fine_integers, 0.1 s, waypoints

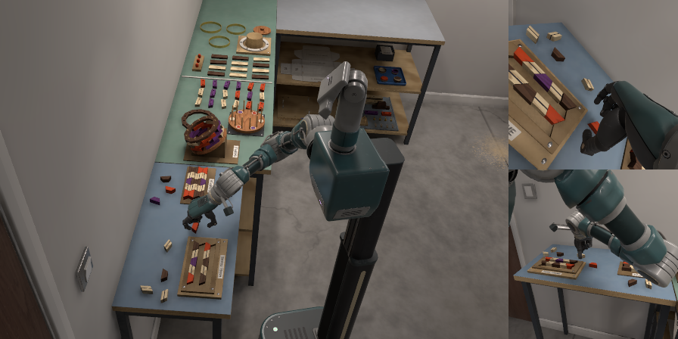R 450 -166 73, 1 -3 -100, 100 -1 1, 36, tips 16 13 113, 15 83 118, 6 44 74, -10 41 66, -21 39 60. Base. Camera 570 1023 1433, -18 -72 -67, -98 20 5
44968,-16604,7309,22123,21924,-171,3565,1564,1256,11287,1501,8268,11804,593,4376,7409,-973,4071,6582,-2115,3884,5981,0,0,0

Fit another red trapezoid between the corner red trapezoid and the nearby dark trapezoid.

46637,-21712,7372,19751,24161,-17,2341,1584,1821,10678,1640,7074,10824,577,4399,7361,-978,4104,6569,-2091,3878,5987,-48,94,-2
